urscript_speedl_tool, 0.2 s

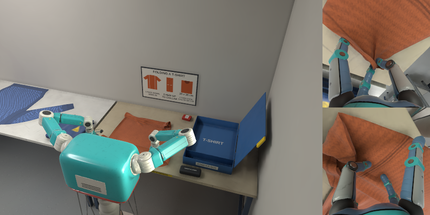R -53 1441 1386, 1 100 1, -95 0 31, 34, tips 0 -24 123, 91 0 113, 0 24 123, -94 0 110. L -560 1430 1539, 0 100 -1, 81 0 -58, 0, tips 0 7 125, 75 0 122, 0 -6 126, -75 0 122. Base. Camera 1456, 0 58 82, 100 1 0

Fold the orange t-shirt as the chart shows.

speedl(in_tool([0.001, -0.035, 0.002, 0.00, 0.00, 0.00]), a=5) # right
rq_move(187) # right
set_thumb([0.000, 0.000, 0.000]) # right
set_index([0.000, 0.000, 0.000]) # right
set_middle([0.000, 0.000, 0.000]) # right
set_ring([0.000, 0.000, 0.000]) # right
speedl(in_tool([0.000, 0.000, 0.000, 0.00, 0.00, 0.00]), a=5) # left
rq_move(255) # left
set_thumb([0.000, 0.000, 0.000]) # left
set_index([0.000, 0.000, 0.000]) # left
set_middle([0.000, 0.000, 0.000]) # left
set_ring([0.000, 0.000, 0.000]) # left
set_base([0.000, 0.000, 0.00])
